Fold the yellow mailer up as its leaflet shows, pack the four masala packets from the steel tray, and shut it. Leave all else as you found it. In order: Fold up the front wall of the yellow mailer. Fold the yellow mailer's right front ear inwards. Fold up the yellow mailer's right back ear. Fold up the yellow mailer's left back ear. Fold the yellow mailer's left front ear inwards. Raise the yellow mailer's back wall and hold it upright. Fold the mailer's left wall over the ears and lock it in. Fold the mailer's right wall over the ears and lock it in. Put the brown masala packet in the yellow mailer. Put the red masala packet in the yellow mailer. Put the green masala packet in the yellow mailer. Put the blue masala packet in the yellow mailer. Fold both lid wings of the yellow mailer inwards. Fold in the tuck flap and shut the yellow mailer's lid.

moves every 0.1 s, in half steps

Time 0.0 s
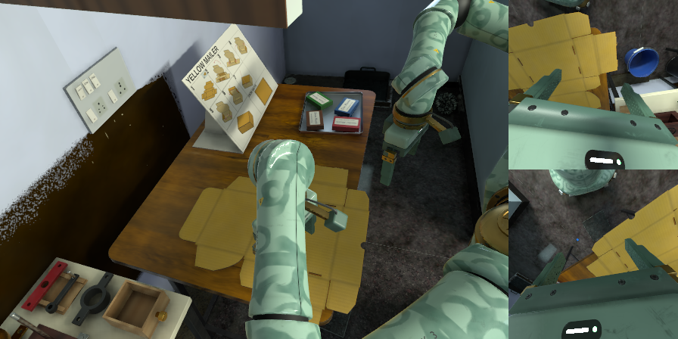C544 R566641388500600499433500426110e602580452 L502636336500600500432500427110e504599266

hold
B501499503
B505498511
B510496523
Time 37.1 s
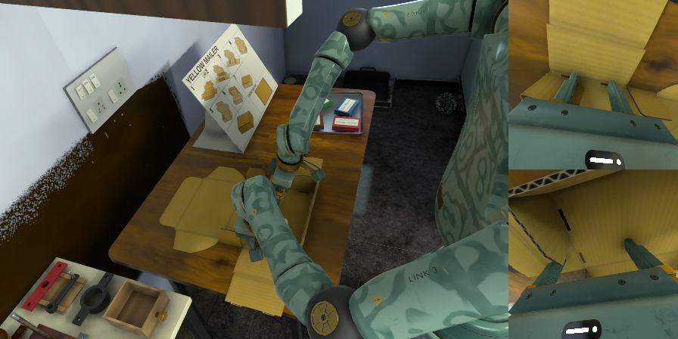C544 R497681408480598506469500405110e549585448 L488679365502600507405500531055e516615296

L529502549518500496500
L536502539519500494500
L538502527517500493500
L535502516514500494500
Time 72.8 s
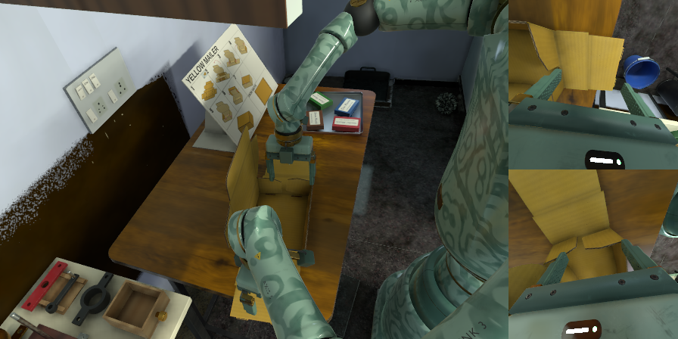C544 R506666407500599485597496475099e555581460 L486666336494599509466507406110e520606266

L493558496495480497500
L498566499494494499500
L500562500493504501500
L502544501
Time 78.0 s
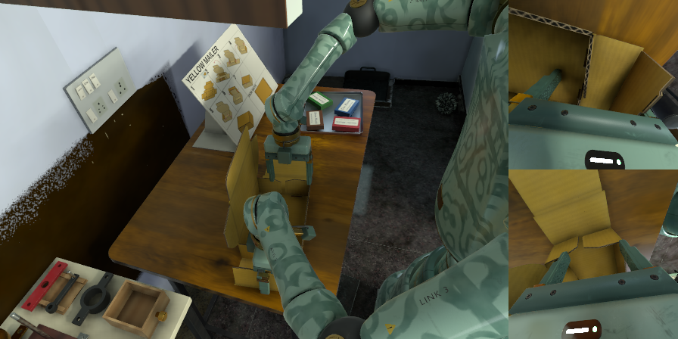C544 R505666407501599486596495474091e554582459 L489681354493600504481503402110e518616285

R497528501 L501502507
R496528503 L500496504505500498500
L500492504507500499500
L499488506507500499500
L499482506510500498500
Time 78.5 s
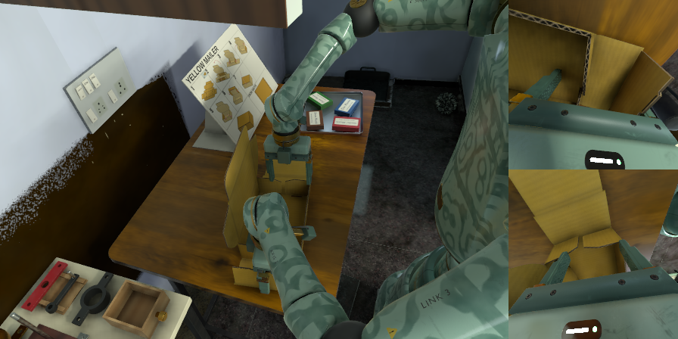C544 R505666407501599485596495474091e554582459 L489680354493600507481506402110e519615284

L500474509515500501500
L500472509517498511500
L501472512517498520500
L502472514517496524500
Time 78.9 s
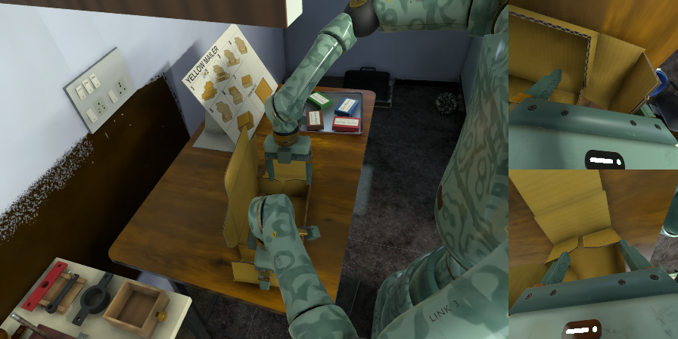C544 R505666407501599485596495474091e554582459 L489675355486598517481514403110e520615278

L501470519518496523500
L503462524524498510500
L505456530530500498500
L506460528533502488500
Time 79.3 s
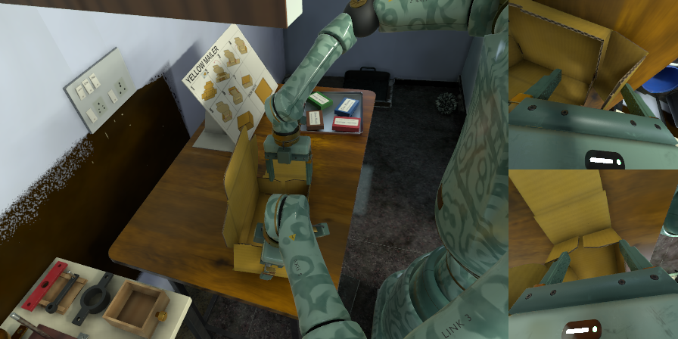C544 R505666407501599485596495474091e554582459 L489667358477592531481527406110e523614272

L501468523534502482486
L501476519533504481500
L500482518532506483476
L500486518531506484500
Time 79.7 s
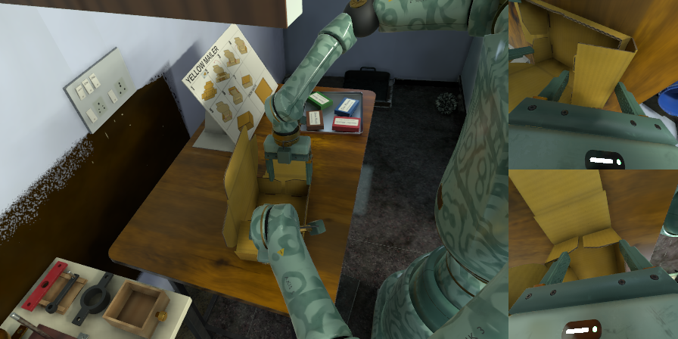C544 R505666407501599485596495474091e554582459 L490661362490585552483550415085e524613267

L500490513528506485471
L497500501521504490500
L498508495514502494500
L498512495
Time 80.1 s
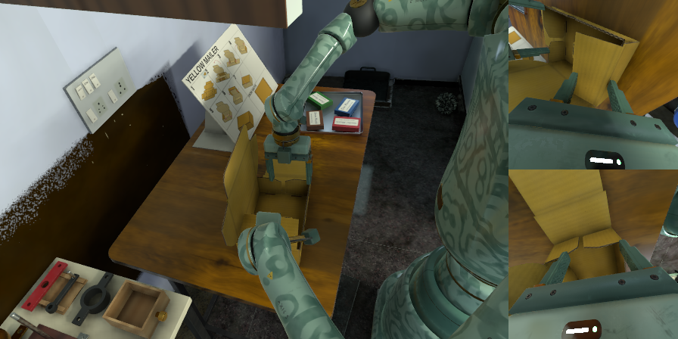C544 R505666407501599485596495474091e554582459 L490661362497576565485564424056e527614264

hold
hold
hold
hold
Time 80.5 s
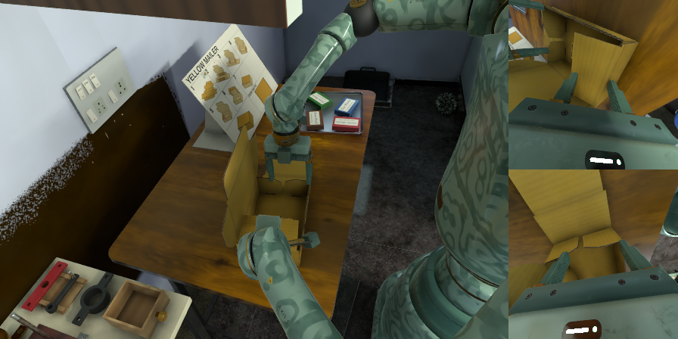C544 R505666407501599485596495474091e554582459 L490661362497576565485564425056e527614264

hold
L498502504
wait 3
L496510498489496508500
L495516493477494515482
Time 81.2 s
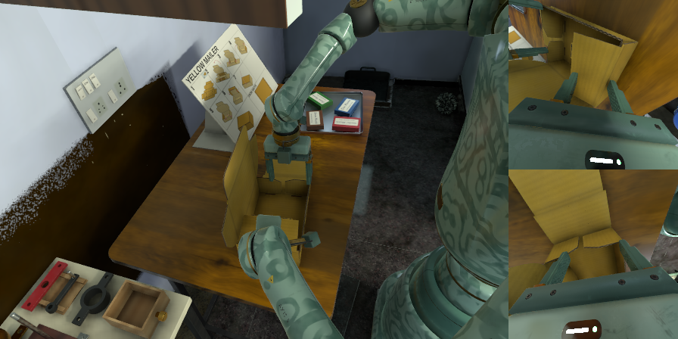C544 R505666407501599485596495474091e554582459 L490662362495578563485562423056e527614264

L495516493470492518500
L494514495467492519472
L494514499467492519500
L492512503467494519500
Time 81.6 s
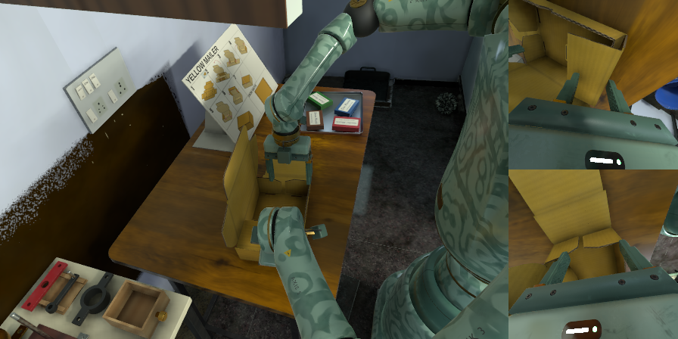C544 R505666407501599485596495474091e554582459 L489665360481588544482541410035e525614268

L488512505468494522500
L484518510469494525500
L479524510473496526500
L478530509478496529500
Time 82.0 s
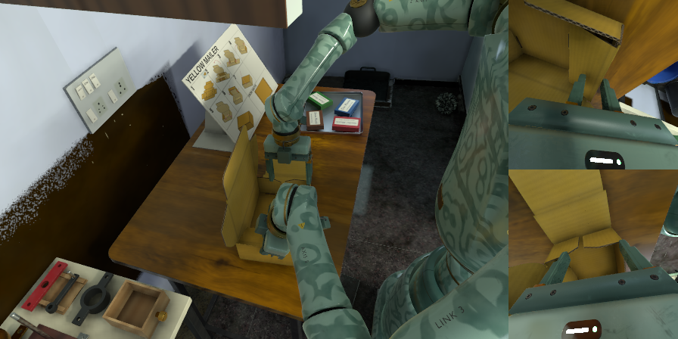C544 R505666407501599485596495474091e554582459 L487667361466591525481519404028e522617278

L479536505484496530500
L481538501486498531500
L481536497491500531500
L485530494494500529500
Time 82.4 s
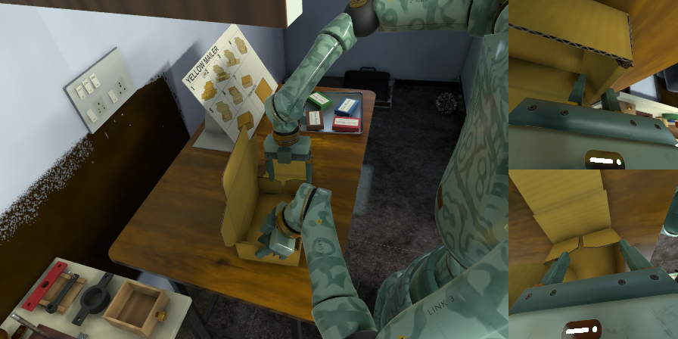C544 R505666407501599485596495474091e554582459 L483673362443581513481503402028e525622283

L491520491497500519500
L495510493498500508472
hold
L493504492
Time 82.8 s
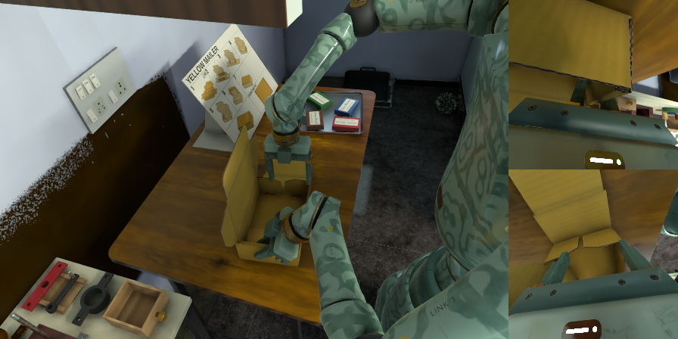C544 R505666407501599485596495474091e554582459 L483674362436576514480502402022e526624282

hold
hold
hold
hold
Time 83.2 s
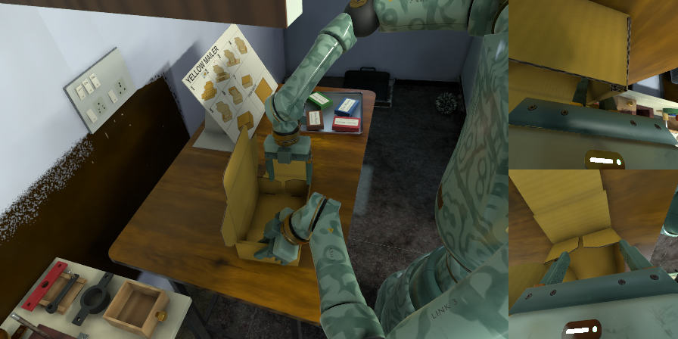C544 R505666407501599485596495474091e554582459 L483674361436576515480503402019e526623281

L496508495
hold
hold
hold
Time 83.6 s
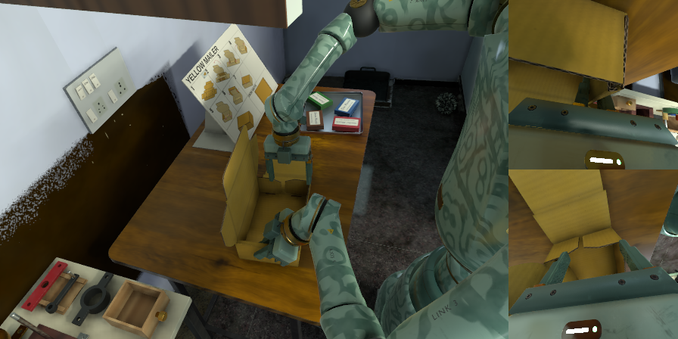C544 R505666407501599485596495474091e554582459 L482674361436575515480503402014e526623281

hold
L498504499
L499502502
L498500504
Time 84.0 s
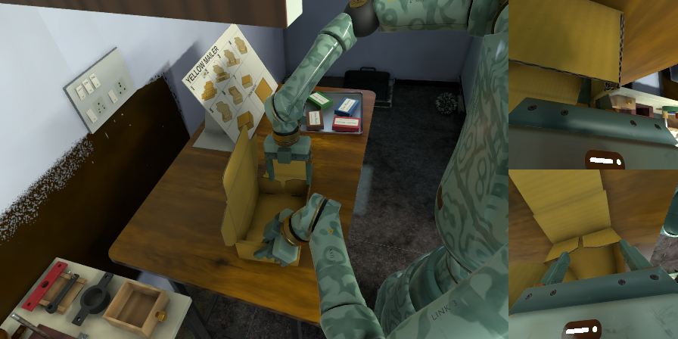C544 R505666407501599485596495474091e554582459 L482673360436575514480501402009e526623281

hold
hold
hold
L498518499499496497508
L497532496
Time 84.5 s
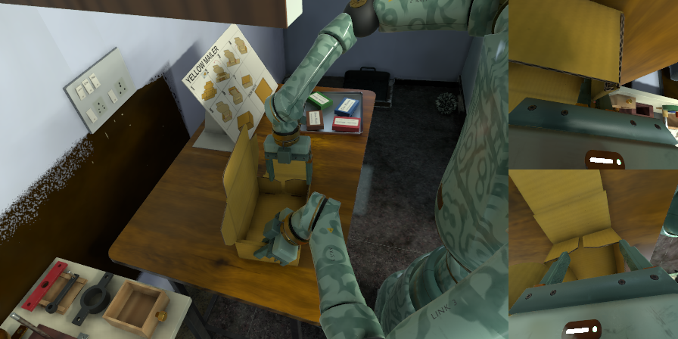C544 R505666407501599486596495474091e554582459 L482674360436575514479501402009e526623281

L498536495497496496500
L497538494497498496508
L497534494
L495532493
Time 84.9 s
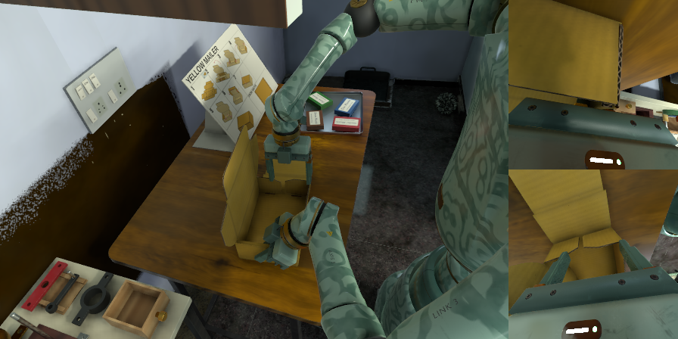C544 R505666407501599485596495474091e554582459 L482677360437577514480501402010e527624282

L495532493e501504503
L493532492
hold
L493530492
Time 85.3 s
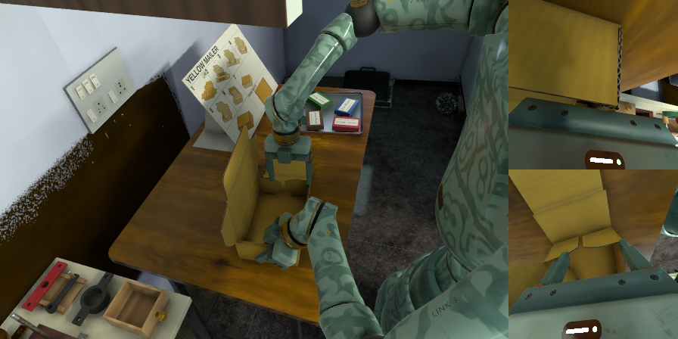C544 R505666407501599485596495474091e554582459 L483678360439578514480501402010e526623282

hold
hold
R500502504 L494526495499500506490
R503480511503502504500 L493522496499502506500
R506472523501514503500 L493520496
